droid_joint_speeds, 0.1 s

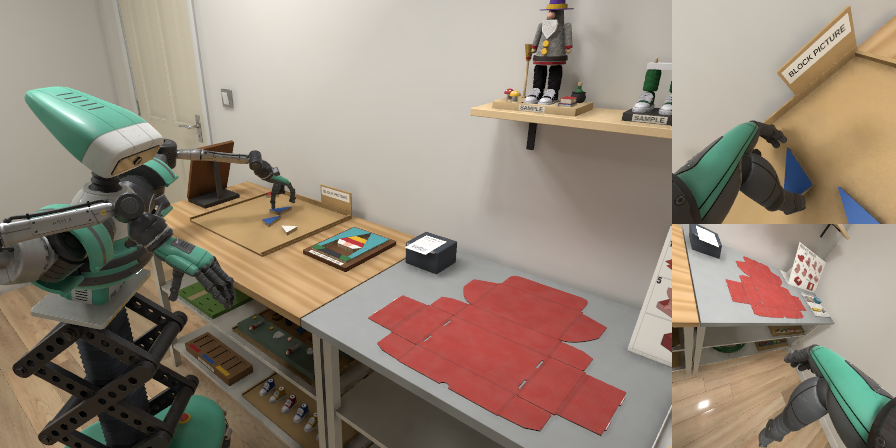R joints 47 117 -11 138 99 -61 44, 404 -290 226, 0 0 -100, 100 0 0, 96, tips 15 -12 123, 21 106 124, 4 106 125, -13 107 122, -28 104 102. L joints 83 110 -84 92 72 -48 41, 375 706 51, -2 1 -100, -66 -75 1, 80, tips 15 1 124, 23 -94 126, 6 -94 125, -10 -40 66, -21 -39 60. Torso joints 174. Base. Camera 752 -1092 725, -8 92 -39, 100 8 -3

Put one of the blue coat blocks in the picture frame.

[-0.01, 0.00, 0.01, 0.00, 0.00, 0.00, 0.00, 0.00, 0.000, 0.000, 0.000, 0.000, 0.000, 0.000, 0.000, 0.000, 0.000, 0.000, 0.000, 0.000, 0.000, 0.000, 0.000, -0.06, -0.02, -0.10, 0.02, -0.07, 0.13, 0.12, 0.17, 0.000, 0.000, 0.000, 0.000, 0.000, 0.000, 0.000, 0.000, 0.000, 0.000, 0.000, 0.000, 0.000, 0.000, 0.000, 0.000, 0.000, 0.000, 0.00]
